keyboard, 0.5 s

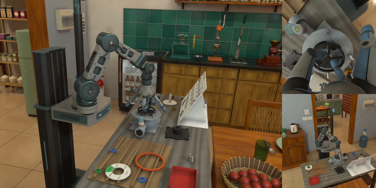R 46 592 1383, 0 100 0, 24 0 97, 18, tips 0 -18 157, 119 0 142, 0 19 157, -120 0 142. Base. Camera 705, 1 34 94, 100 -3 0

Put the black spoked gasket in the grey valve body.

> f6 x15
